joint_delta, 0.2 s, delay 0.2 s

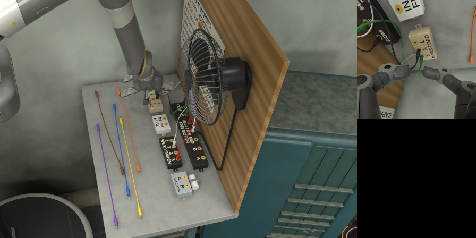R joints 0 56 4 108 106 21 96, 644 137 119, 35 37 -86, -85 50 -13, 20, tips 0 -23 157, 30 125 157, 0 20 160, -30 125 157. Torso joints 958. Base. Camera 222 -960 1211, 30 61 -73, 93 -37 7

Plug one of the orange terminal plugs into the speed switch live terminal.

R372439335623675531286501t500499500i500499500m500501500r500500500 B500500500
